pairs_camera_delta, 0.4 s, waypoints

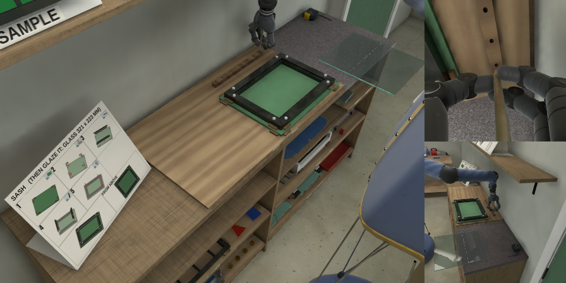R 223 -435 1854, 0 56 83, -54 -70 47, 0, tips 0 -10 160, 15 12 163, -15 1 157. Base. Camera 1124, 0 -69 -73

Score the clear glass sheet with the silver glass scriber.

position x=+2 y=+0 z=+0 rotation rx=+0.0 ry=-0.1 rz=+0.1 grip=+1 thumb thumb_x=+0 thumb_y=+10 thumb_z=-7 index index_x=+0 index_y=-15 index_z=-8 middle middle_x=+0 middle_y=-1 middle_z=-1 | base forward=+0 left=+0 turn_left=+0.0
